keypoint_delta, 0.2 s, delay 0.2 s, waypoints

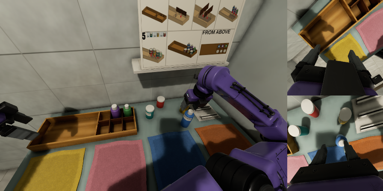R 232 386 341, -3 97 22, 100 1 9, 55. L -435 344 201, 17 97 20, 77 0 -64, 94. Base. Head -25 42. Camera 1357, 0 67 74, 100 0 0

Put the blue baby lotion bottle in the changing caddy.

R522530506502502498502501498 L501500500498500501498499500 B500500500
